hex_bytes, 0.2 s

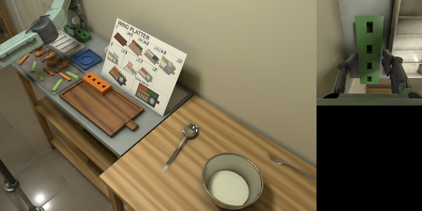R -477 993 1526, 0 100 -1, -68 0 -74, 69. Base. Camera 1035, 0 74 68, 100 0 0

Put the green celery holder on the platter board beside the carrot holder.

8057F985E8008008006CE800800800
